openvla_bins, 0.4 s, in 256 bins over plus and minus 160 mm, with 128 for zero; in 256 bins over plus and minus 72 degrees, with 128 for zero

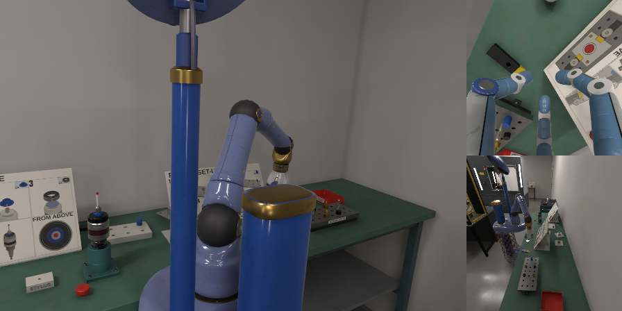R 167 201 1377, -9 96 26, -65 -25 72, 35, tips 0 -25 146, 22 12 147, -22 13 146. Base. Camera 641, 5 -97 -23

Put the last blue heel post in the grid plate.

128 128 128 128 128 128 64 128 128 128 128 128 128 128 128 128 124 169 128
